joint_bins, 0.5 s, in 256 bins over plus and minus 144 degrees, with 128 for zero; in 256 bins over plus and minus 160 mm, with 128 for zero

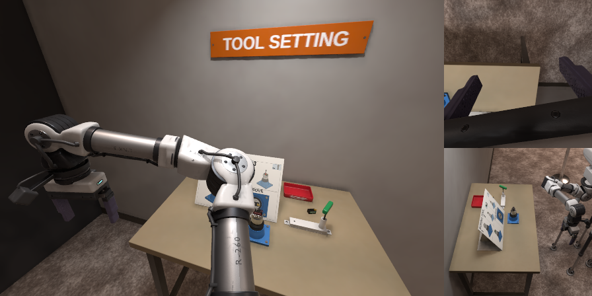R joints 5 112 -74 96 -66 102 -84, 562 356 307, 0 0 -100, 0 100 0, 110. Torso joints 664. Base. Camera 260 6 641, 91 5 -41, 5 -100 0

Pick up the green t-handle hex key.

128 128 128 128 128 128 128 255 128 198 84 128
